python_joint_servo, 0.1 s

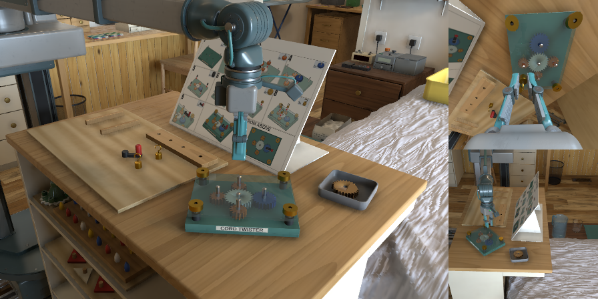R joints -7 88 212 212 0 -89 146, 927 100 112, -1 0 -100, 65 -76 0, 15. Torso joints 675. Base. Camera 1342 -390 430, -61 66 -44, 73 69 2
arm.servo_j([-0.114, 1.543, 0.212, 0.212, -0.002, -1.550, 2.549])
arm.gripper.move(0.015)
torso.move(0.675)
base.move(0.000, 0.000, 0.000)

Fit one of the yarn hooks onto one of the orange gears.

arm.servo_j([-0.114, 1.543, 0.213, 0.213, 0.000, -1.546, 2.549])
arm.gripper.move(0.000)
